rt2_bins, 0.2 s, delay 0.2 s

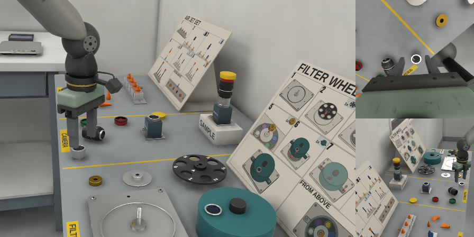R 495 70 914, 1 0 -100, -66 -75 0, 55. Camera 431 -694 1292, 33 86 -39, 94 -32 9

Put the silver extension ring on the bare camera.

0 127 129 128 128 128 128 127
